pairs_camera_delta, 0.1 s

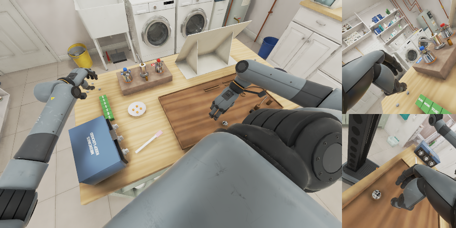R 234 1 671, -1 54 84, -83 46 -31, 38, tips 17 20 124, 26 74 125, 6 74 124, -13 41 66. L -389 -158 687, 4 10 99, -8 99 -10, 32, tips 17 -23 124, 26 -71 125, 6 -71 124, -15 -71 121. Base. Head -40 57. Camera 634, 0 -55 -83

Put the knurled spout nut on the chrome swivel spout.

R: position x=+34 y=+19 z=-3 rotation rx=-0.5 ry=-1.8 rz=-3.6 grip=+1 thumb thumb_x=+0 thumb_y=+0 thumb_z=+0 index index_x=+0 index_y=+0 index_z=+0 middle middle_x=+0 middle_y=+0 middle_z=+0 ring ring_x=+0 ring_y=+0 ring_z=-1 | L: position x=+0 y=+0 z=+0 grip=+1 thumb thumb_x=+0 thumb_y=+0 thumb_z=+0 index index_x=+0 index_y=+0 index_z=+0 middle middle_x=+0 middle_y=+1 middle_z=+0 ring ring_x=+0 ring_y=+0 ring_z=+0 | base forward=+0 left=+0 turn_left=+0.0
